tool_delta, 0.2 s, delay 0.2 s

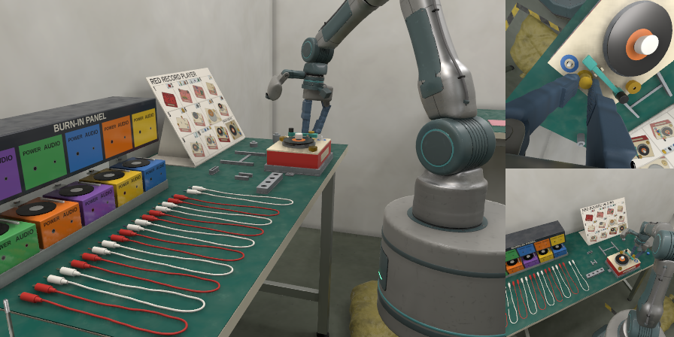R 169 295 1388, -10 99 -3, -98 -11 -16, 19. Base. Camera 382, 0 29 96, 100 1 0

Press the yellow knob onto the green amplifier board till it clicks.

R500498514500500500482 B500500500
